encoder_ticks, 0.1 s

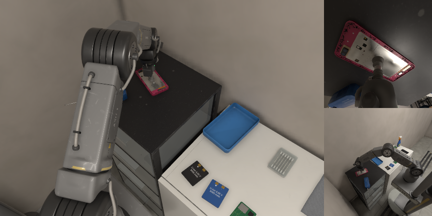R joints -30 54 5 74 -5 52 4, 552 321 886, 0 0 -100, 53 -85 0, 0. Torso joints 516. Base. Camera 94 -228 1611, 41 45 -79, 68 -73 -6
1702,2665,2100,2888,1994,2640,2090,0,516,0,0,2048

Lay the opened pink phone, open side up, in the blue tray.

1703,2661,2100,2889,1994,2645,2090,0,516,0,0,2048
